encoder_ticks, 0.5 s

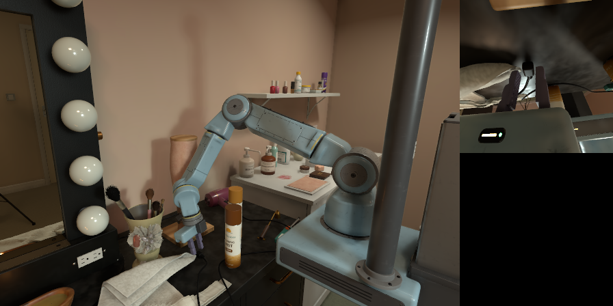R joints -10 65 31 100 -55 49 -136, 462 248 32, -21 -9 -97, 16 -99 6, 27. Torso joints 567. Base. Camera -148 768 555, 65 -72 -24, -74 -67 1
1938,2785,2399,3189,1424,2602,495,27,567,0,0,2048

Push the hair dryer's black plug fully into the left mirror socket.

1931,2801,2393,3180,1422,2590,507,27,567,0,0,2048
